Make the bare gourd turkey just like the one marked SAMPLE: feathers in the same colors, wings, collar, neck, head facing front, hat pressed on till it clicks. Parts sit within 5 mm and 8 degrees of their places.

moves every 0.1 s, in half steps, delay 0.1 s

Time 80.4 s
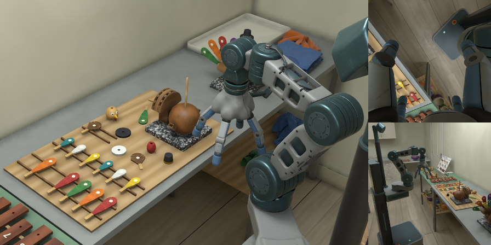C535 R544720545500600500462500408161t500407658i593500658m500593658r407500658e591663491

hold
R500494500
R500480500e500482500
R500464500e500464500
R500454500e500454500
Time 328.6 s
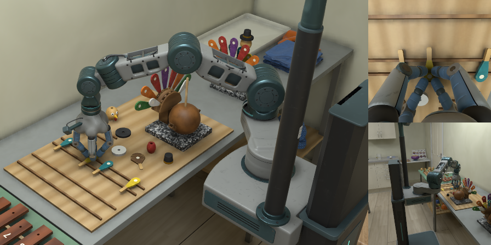C535 R444774595502600502490498599017t500481658i518500658m500517657r483500656e510683597

R480496475515502488500t500512494r512500494
R483502476513502489500t500514493i482500490m500486492r514500493e462520461
R490506484510502492500t500515493i480500489m500484492r515500492
R497510492i479500488m500483491r516500491
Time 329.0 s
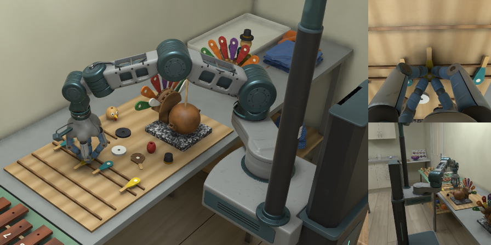C535 R440774590509599511491490599017t500481658i518500658m500517657r483500657e502687590

Rt500512494i484500492m500488494r511500494
R499502498
hold
Rt500512495r511500495
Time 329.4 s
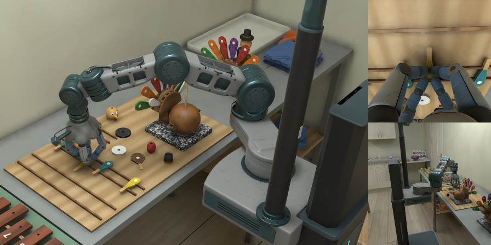C535 R440774590509599512491489599017t500481658i518500658m500517657r483500656e502687589

R501500502
hold
Rt500511495i485500493m500489495r510500495
R500500500500502500500t500503496i494500495m500498497r502500497
Rt500487499i512500499m500514500r486500500
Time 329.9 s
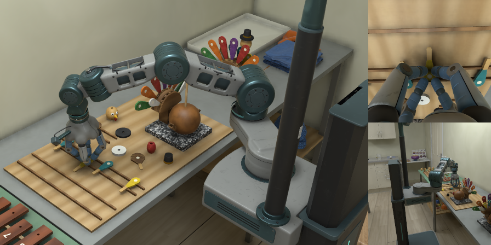C535 R440774590509599512491489599017t500481659i518500658m500517657r483500657e502687589

R500494500t500482499i524500499m500525501r475500501
R500484500t500475501i526500501m500525502r474500502
R500470500495498504500t500484500m500517501r483500501
R501460502489498510500
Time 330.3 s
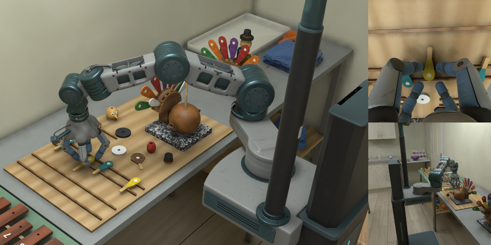C535 R440772590509599511492489599059t500461658i539500658m500539658r460500657e503685590

R501460504477498519500
R501468502465498528500
R501476502457498535500
R500482500454498536500
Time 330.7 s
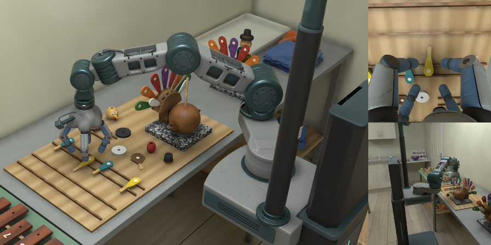C535 R440765590493600494490506599069t500456657i544500658m500544658r456500657e515681601

R500494500454498536500
R500508500455498534500
R502522499467498525500e527528544
R501530502481498513500e511530526
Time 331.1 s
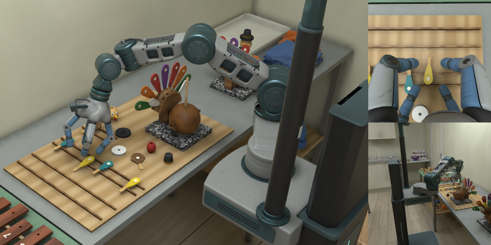C535 R439764589473590467485529594069t500456657i544500658m500544658r456500657e523681610

R500522500
R501508502496500501500
hold
hold
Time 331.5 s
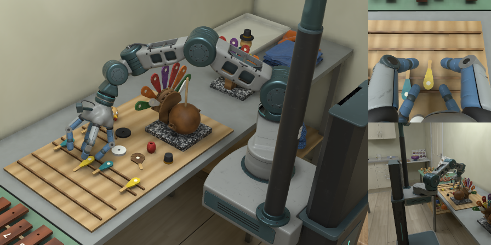C535 R439768589468586460482537591069t500456657i544500658m500544658r456500657e524685613

hold
R502518499500506500500t500505500i494500499m500495500r505500500
R504534499502512499500
R504534499502510499500i494500500m500495500r505500500
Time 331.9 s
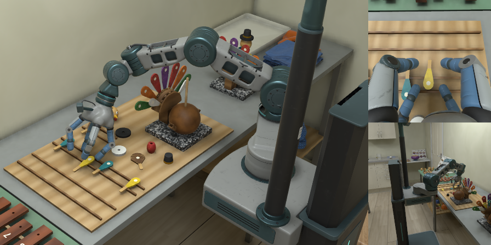C535 R439769589467585460484537592068t500457657i544500658m500543658r457500657e524685613

R502524499t500505500i495500500m500495500r505500500
R500512500500502500500t500505500i495500500m500495500r505500500
R500504500500502500500i495500500m500495500r505500500
Rt500505500i495500500m500495500r505500500
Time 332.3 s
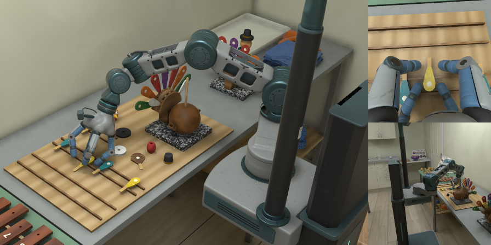C535 R439774589465586462489536593053t500464657i536500657m500536658r464500657e525687612

Rt500505500i495500500m500495500r505500500
Ri495500500m500495500r505500500
Rt500505500i495500500m500495500r505500500
Rt500505500i495500500m500495500r505500500
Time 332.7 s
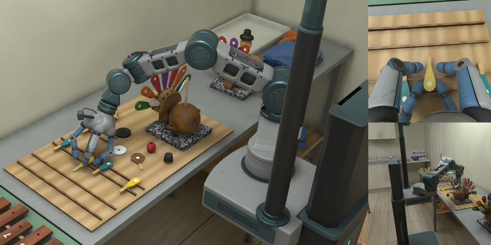C535 R439775589465586462489536593043t500470657i530500657m500531658r469500658e525687612

Ri495500500m500500499r499500500
Rt500505500i495500500m500501499
Rt500505500i495500500r499500499
Rt500505500i495500500
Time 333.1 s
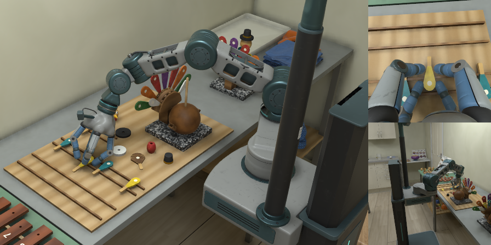C535 R439775589465586462489536593037t500475657i525500657m500531657r468500658e525687612

Rt500505500i495500500
Rt500505500i495500500
Rt500505500i495500500
Rt500505500i495500500
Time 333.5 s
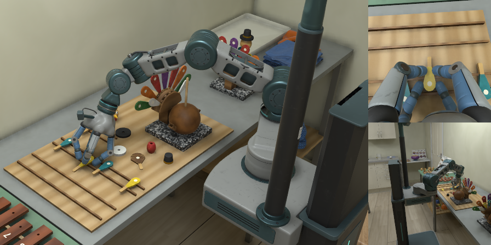C535 R439775589465586462489536593031t500482657i519500658m500531657r469500657e525687612

Rt500505500i495500500
Rt500505500i495500500
Rt500505500i495500500
Rt500505500i495500500
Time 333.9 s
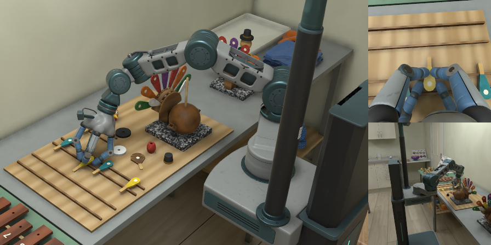C535 R439775589465586462489536593026t500487657i514500658m500531657r469500657e525687612

Rt500505500i495500500
Rt500505499i494500499
Rt500503499i496500498m500498500r502500500
Rt500504497i494500496m500495499r505500499
hold
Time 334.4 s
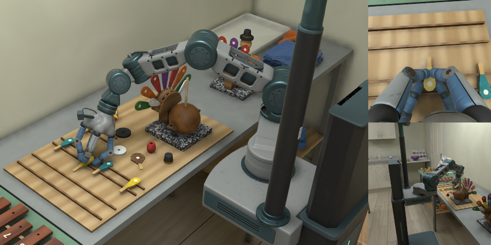C535 R439775589465586462489536593022t500490659i512500659m500531657r469500657e525687612

Rt500505498i493500497m500495499r505500499
Rt500504498
Ri494500497
hold
hold
Rt500503498
hold
Ri495500497
hold
hold
Rt500503498
Ri495500497
Rt500502498i496500497
hold
Rt500502499i496500498
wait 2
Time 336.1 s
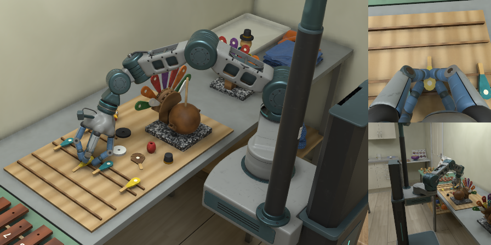C535 R439775589465586462489536593021t500490657i512500657m500530657r471500657e525687612

R500478500i496500498
R504458501505496502500
R522450509521486510500t500502499
R541454519535476515500e567456467
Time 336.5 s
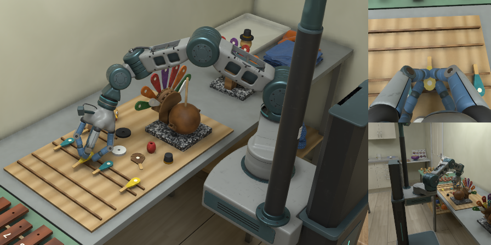C535 R441768590464587466484530594021t500490657i512500657m500530657r471500657e529681610

R559452527542470517500e582452462
R568452535545468513500i497500498
R574450539546470511500
R576448538546470509500t500501499
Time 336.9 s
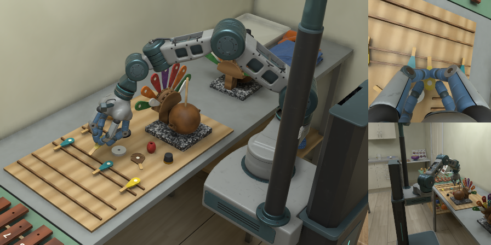C535 R454758597459590486461497592021t500490657i512500657m500530657r471500657e547670602

R574446539547468506500e574426471
R572448540548468502500e567424480
R566450540547470500500e560434484
R564450536546470498500e557446488
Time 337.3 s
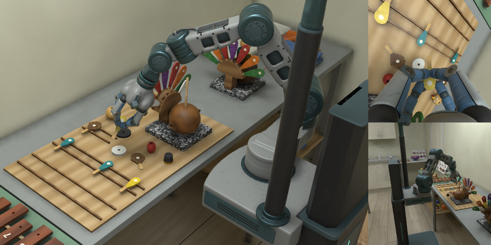C535 R469747606456589506442466574021t500490657i512500657m500529657r471500657e562655597

R559450534547470495500e550454492
R552454532549472493500e544464497
R545456530547472489500e534472500
R541458530548472487500e528480500
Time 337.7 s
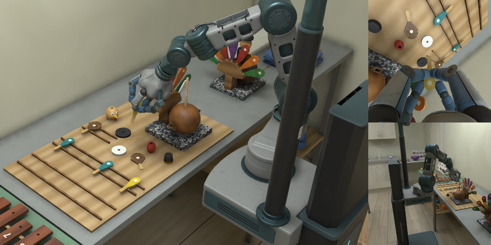C535 R481736614455585527427448545021t500490657i512500657m500529657r471500657e573647596

R536460527548474487500e516486503
R530464523548476485500i497500498e505490509
R523468522548476480500e490494508
R518474521547476478500e479498506
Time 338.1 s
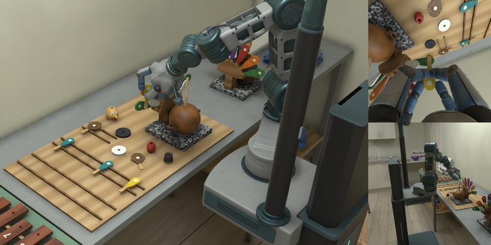C535 R488728620456577546416446510021t500490657i512500657m500530657r471500657e576644598

R513480519547478478500t500501499e466498500
R509486518547480477500
R504496518548480474500
R505508519547482472500
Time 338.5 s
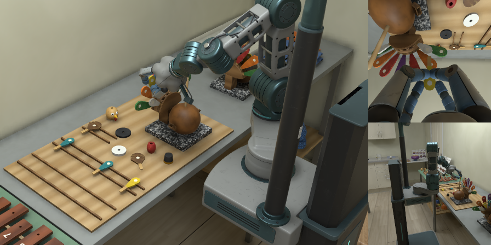C535 R491725624459566563409463480021t500490656i512500656m500530657r471500657e569644596

R509528524545484471500i498500499
R514546527540486470500
R516548526529492479500
R516542522516496490500e468522471
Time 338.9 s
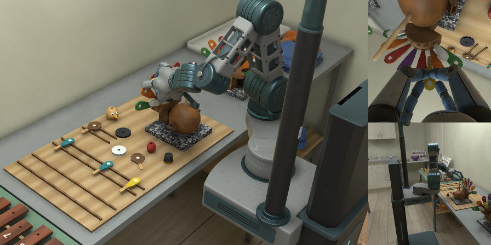C535 R493732630463553576408489464021t500490656i512500656m500530657r471500657e556648588

R511526513
hold
hold
hold
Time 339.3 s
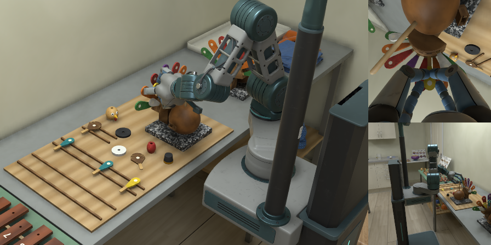C535 R494735632463552577408491463021t500490656i512500656m500530657r471500657e555650586

hold
hold
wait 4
R501502502501502497500
R502504506
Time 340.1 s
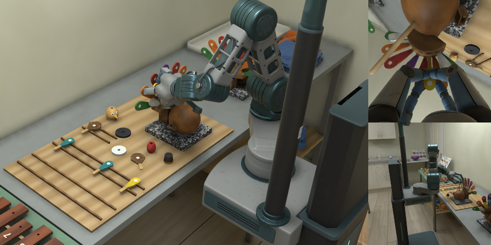C535 R495736632464552578407491463021t500490656i512500656m500530657r471500657e555650586

R500506506499500498500
R502506506
R503506503
R503506503
